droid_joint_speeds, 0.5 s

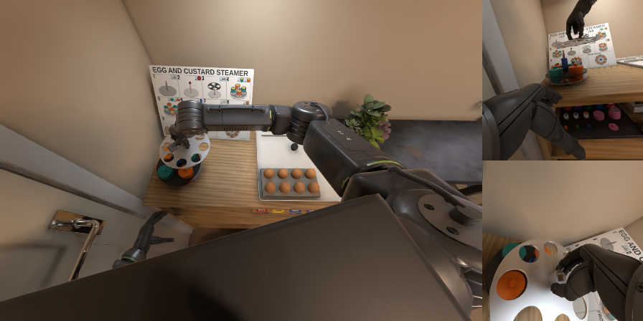R joints 67 14 -81 98 41 -70 48, 495 94 162, -1 0 -100, 81 59 -1, 20, tips 13 23 104, 20 56 105, 6 55 106, -8 35 47, -18 34 43. L joints -53 26 6 121 92 -17 -38, 265 217 8, 27 -57 -78, -96 -9 -27, 81, tips 13 10 103, 18 -89 104, 3 -90 105, -11 -90 102, -24 -88 86. Torso joints 798. Base. Head -15 60. Camera 117 -16 631, 48 -13 -87, -26 -97 0

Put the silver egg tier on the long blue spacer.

[0.06, -0.27, -0.10, -0.29, 0.00, 0.07, 0.07, 0.94, 0.000, 0.000, 0.000, 0.000, 0.000, 0.000, 0.000, 0.000, 0.000, 0.000, 0.000, 0.000, 0.000, 0.000, 0.000, 0.00, 0.00, 0.00, 0.00, -0.01, 0.00, 0.01, 0.00, 0.000, 0.000, 0.000, 0.000, 0.000, 0.000, 0.000, 0.000, 0.000, 0.000, 0.000, 0.000, 0.000, 0.000, 0.000, 0.000, 0.000, 0.000, 0.000, 0.00, 0.00]
